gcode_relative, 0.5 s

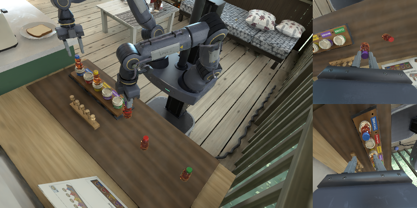R 513 -306 1000, 8 30 -95, -97 25 0, 50. L 543 96 991, 0 0 -100, 34 94 0, 22. Base. Camera 888 457 1577, -55 -35 -75, -66 74 13

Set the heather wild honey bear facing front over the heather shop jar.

T1 G91 G1 X0.2 Y-0.4 Z-0.1
T2 G91 G1 X-31.9 Y-138.5 Z-4.3 A0.3 B0.0 C-49.4 S15.7
